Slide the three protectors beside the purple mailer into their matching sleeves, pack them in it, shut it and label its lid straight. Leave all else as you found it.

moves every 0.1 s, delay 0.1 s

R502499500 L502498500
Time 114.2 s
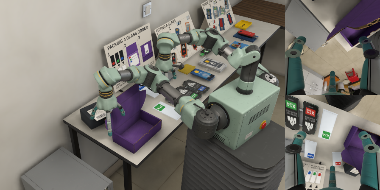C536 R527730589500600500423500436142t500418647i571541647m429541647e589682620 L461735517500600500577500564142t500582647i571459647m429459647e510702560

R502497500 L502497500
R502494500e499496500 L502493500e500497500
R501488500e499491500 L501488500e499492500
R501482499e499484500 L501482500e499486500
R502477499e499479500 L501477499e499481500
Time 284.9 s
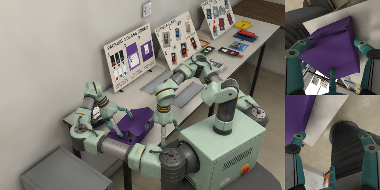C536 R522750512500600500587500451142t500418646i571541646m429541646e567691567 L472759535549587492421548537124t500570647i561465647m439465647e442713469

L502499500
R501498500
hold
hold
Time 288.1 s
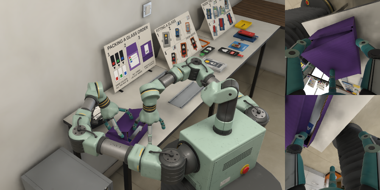C536 R508756519500600500588499453142t500420648i571541646m429541646e562693564 L472759534544590494417543535126t500572646i561465647m439464646e442713467

Rt500487494
L506500498t500485502m500500501
Lt500484502
Rt500486493
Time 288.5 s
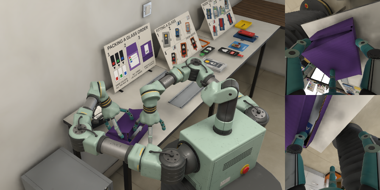C536 R508757519500600500588499453142t500420648i571541646m429541646e562694564 L473760534541591494416540536126t500572647i561465647m439465646e442712468

Lt500484502m501500501
R500500501t500485493 L506501498498501501500t500483502
R502504499 L507502498498502504500
R505507497t500485493 L508503498498503507500
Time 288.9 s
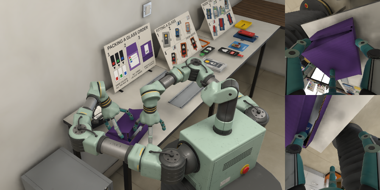C536 R508757519500600500588499453142t500420647i571541646m429541646e562694564 L472760534541591494416540536126t500572647i561465647m439464647e442712468

R509508495t500485493 L509504498497505509500t500490501i496502500m505503501
R513506493 L508504498498506510500t500492501i492504501m508506502
R517502492 L507504499498507510500t500493501
R518497494 L505505500498507510500t500494501
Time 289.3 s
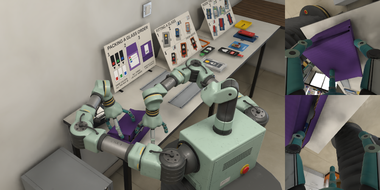C536 R512761517501600499588499453142t500414645i571541646m429541646e562697565 L473761534532594491414533540121t500569647i556468648m439464647e443710470

R518493498t500492495e509502507 L504505500498507509500
R516490502t500496497 L504505501499506509500t500493500i498501500m508505501
R516489504t500502501 L503504501499505508500t500496500i500500499m505503500
R515488505t500510505 L503503501499505508500i501499500m503501500
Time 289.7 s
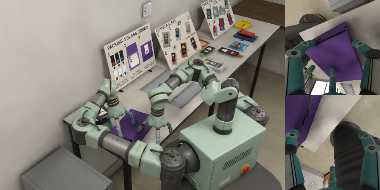C536 R517759517500600500588500453142t500406640i571541646m429541646e565697567 L474762534522597488414525545111t500565647i553469648m444468648e444708472

R514486507t500511505 L502503501498504508500t500499500
R514485509t500509504 L502502501497504508500i501499500m501501500
R513485511 L502503501496504509500t500504500i504498500m497498500
R511488510 L502502501496503508500
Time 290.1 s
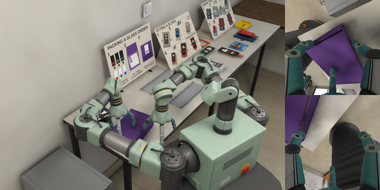C536 R522755519500600500588500453142t500417646i571541646m429541646e569694569 L474764535513598485415519549111t500563647i554468648m445469647e446706475

R507492506 Lt500506499i506497499m494496499
R504496503 Lm493496499
Lm492495499
Lt500501500m492495499
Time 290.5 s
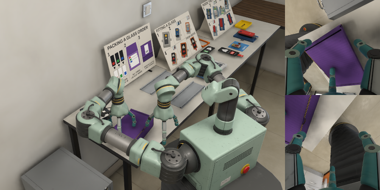C536 R524752521500600500588500453142t500418646i571541646m429541646e573692571 L474763535509598484415516550119t500569646i559466647m444467647e447704478

Lm491495499
hold
Lm492497499
R499498507501500501500t500508500i493496500m508496500 L503500499m494498499
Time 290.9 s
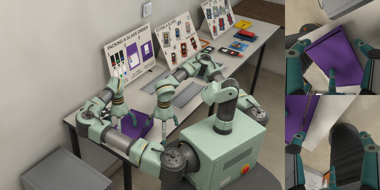C536 R524752521500600500588500453142t500418646i571541646m429541646e573692571 L474763535509598484415516550124t500570647i560465647m439463646e447704478

R495496522501500502500t500512500i489494500m512494500 L503495499m494499499
R491494538502500503500t500511500i490494500m511494500 L502483500499502502500t500491500i494503500m505505500
R490493547502501504500t500509500i490495500m510494500 L501466501500504504500t500488500i490506500m511507501
R490493549503501504500t500506500i490494500m511494500 L499460502502508506500t500489500m512507501
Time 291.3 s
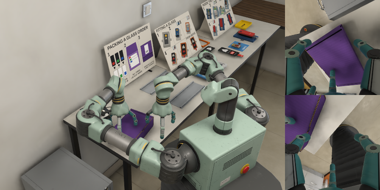C536 R521751530498600501588502453123t500430647i560535647m440535647e576691572 L474761535507598483415515551120t500566647i558467647m438465646e448703478

R489493548503501505500t500505500i490494500m511494500 L496470503504514509500t500494500i490506500m511506501
R489493548503500505500t500505500i490494500m510494500 L494486504505519512500t500497500i490506500m511506500
R488493549503500505500t500507500i490494500m510494500 L493496504506522513500t500498500i490506500m510505500
R488493549503500505500t500508500i490494500m511494500 L492499505506523514500t500495500i490506500m510505500
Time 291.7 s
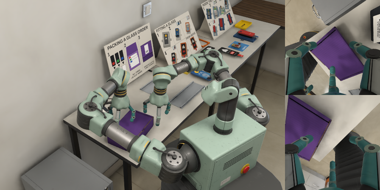C536 R517749546493600504588508453101t500437647i549528647m452528647e583690575 L472752536494599487424504565094t500557647i545474647m452472647e450693478

R488493549503501505500t500509500i490494500m510494500 L492499504506523514500t500493500i490506500m510506500
R488493548503500505500t500509500i490494500m510494500 L492499504506522514500t500491500i489506500m510506500
R488492548503500505500t500509500i489494500m510494500 L493499504506522513500t500491500i489506500m510506500
R488493549503500505500t500509500i489494500m510494500 L493499504506522513500t500489500i489506500m511506500
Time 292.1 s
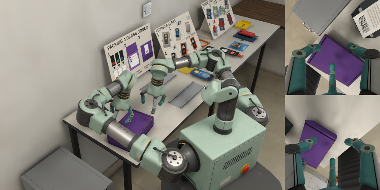C536 R512747563487599506587514453076t500448647i537521647m464521647e587689577 L468752538476597498445488582071t500549647i534481647m463479647e450690478

R488493549503501505500t500511500i490495500m509495500 L493499504506522513500t500488500i495503500m511506500
R488493549503501505500t500512500i495497500m504497500 L492500504506522514500t500488500i495503500m509505500
R488493548504501505500t500512500i496498500m503498500 L492500503506522514500t500488500i496502500m505503500e495502492
R490494540503500504500t500509500i499499500m501500500 L492500503506523514500t500497499i495503498m504502498
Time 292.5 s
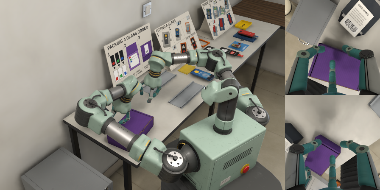C536 R507745580482598509586520453053t500461647i527516647m473516647e588690577 L465752540462592512471476592047t500536647i526485647m474485647e450688475

R494496525t500507498i488493496m512493496 L492499503506523513500t500487496i481511492m518511492
Rt500503500i499500500m501500500 L492500503506523513500t500496500i499500500m501501500
Rt500508498i492495497m508495497 L491500503507522513500t500487496i487508494m513508494
Rt500502501i505503502m495503502 L491500504507522514500t500501502i509495504m492495504
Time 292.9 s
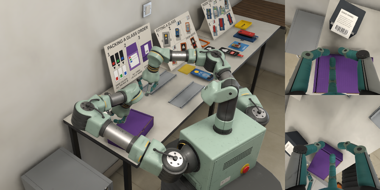C536 R505744589479597511585523453038t500469646i521513645m478513645e587691577 L462752542454584530501467594026t500526645i516491644m483491644e447688471

Ri504502501 L491500504506522514500
Rt500498501 L491500504506522514500t500505503
L490500504506523513500
L491500503505519511500
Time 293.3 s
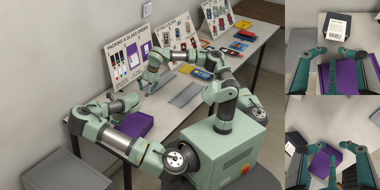C536 R505744589479597511585524453042t500471647i525515646m475515647e587691577 L458753544451573548531463588036t500526647i522487647m478487647e444689465

L495500502503512507500
L499499501
hold
hold
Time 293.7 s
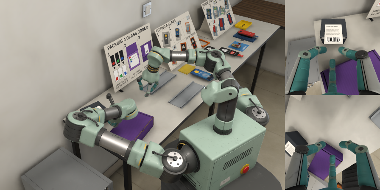C536 R505744589479597511585524453043t500470647i525515647m474515647e587691577 L456753546453567557546463581037t500527647i523487647m477487647e442692460

hold
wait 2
R501498499 L500498499
L500497499
hold
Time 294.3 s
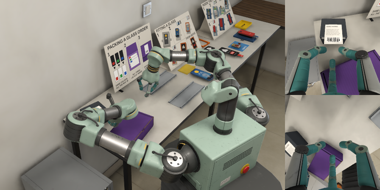C536 R505744589479597511585524453043t500470647i525515647m474515647e587691577 L456753545453567557546463581037t500527647i523487647m477487647e442692460

hold
hold
L495507509
L489515519
R501499499 L484521526500501500500
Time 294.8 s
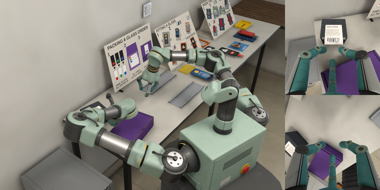C536 R505744589479597511585524453043t500470647i525515647m474515647e587691577 L455753546453567557545463581037t500527647i523487647m477487647e442692460

L484521527
L487517521
L491511514
L494507508
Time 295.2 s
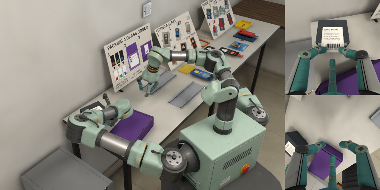C536 R504744589479597511585524453043t500470647i525515647m474515647e587691577 L450760555453567557546463581037t500527647i523487647m477487647e442698464

L495505506
L497503504
hold
hold
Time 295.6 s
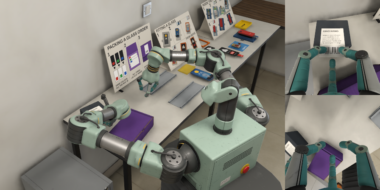C536 R505744589479597511585524453043t500470647i525515647m474515647e587691577 L447763558453567557546463581037t500527647i523487647m477487647e442701466

Lt500495500i496502500m504502500
Li495503500m505503500
Lt500494500
Lt500494500i495503500m505503500
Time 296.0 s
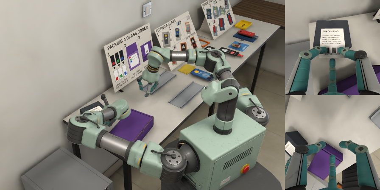C536 R505744589479597511585524453043t500470647i525515647m474515647e587691577 L447763558453567558546463581032t500523647i521488647m479488647e442701466

Lt500495500i495503500m505503500
Lt500494500i495503500m505503500
Lt500494500i494503500m505503500
Lt500495500i494503499m505503500
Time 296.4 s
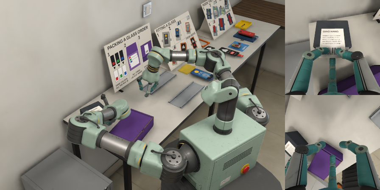C536 R505744589479597511585524453043t500470647i525515647m474515647e587691577 L447763558453567558546463581020t500517647i517491647m485491647e442701466

Lt500494500i493503499m505503500
Lt500493499i493503499m506504499
Lt500493499i493502499m503502499
Lt500492498i499499499
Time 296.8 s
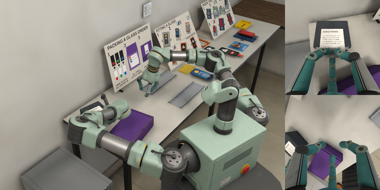C536 R505744589479597511585524453043t500470647i525515647m474515647e587691577 L448762558453567558546463580012t500513648i512494647m487492648e442701466

Lt500495498i496501498m505504497
Lt500493497i492503496m510507495
Lt500490494i488507493m515510491
Lt500487493i486507492m518512489
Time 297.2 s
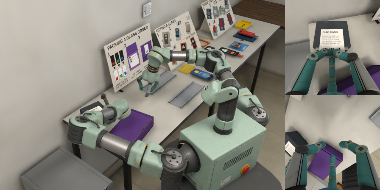C536 R505744589479597511585524453043t500470647i525515647m474515647e587691577 L448762558453567558546462580007t500510648i508497646m487491648e442701466

hold
L500501499
L500501499
L500501499
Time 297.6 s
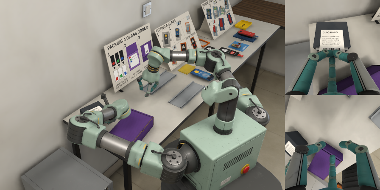C536 R505744589479597511585524453043t500470647i525515647m474515647e587691577 L448762558453566558546462580002t500509647i506499644m490493647e442701466

hold
hold
L503501495499499500500
L506499491499498500500
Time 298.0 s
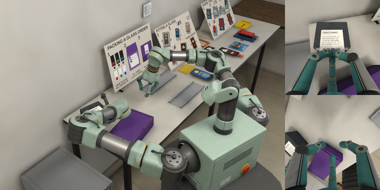C536 R505744589479597511585524453043t500470647i525515647m474515647e587691577 L448762558453566558546462580002t500509647i506499644m490493647e442701466

L509499488499497500500e502495503
L512495485499497499500e502490501
L513480485499495500500e503482501
L513465487499493500500e507474504
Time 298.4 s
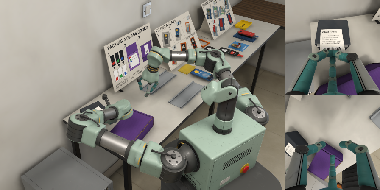C536 R504744589479597511585524453043t500470647i525515647m474515647e587691577 L450761555452566557544462582000t500508646i505499644m491495647e442699466

L516452492499490500500t500493496i494502497m509505495e513466511
L524451494499488500500i494503497m508505495e520461519
L540464492500487500500i493503496m509505494
L555482487500487500500t500492495i491504495m511506493
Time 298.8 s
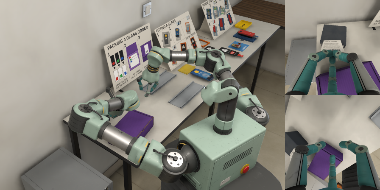C536 R504744589479597511585524453043t500470647i525515647m474515647e587691577 L456746552446567551534463586000t500508646i505498644m493496646e446688468

L566495483500487500500t500493496i493503496m509505494e543469549
L568500481500487500500t500492495i492504495m510506493e550472552
L568500481499487501500t500491495i490505494m512507492
L564501481499488501500t500490495
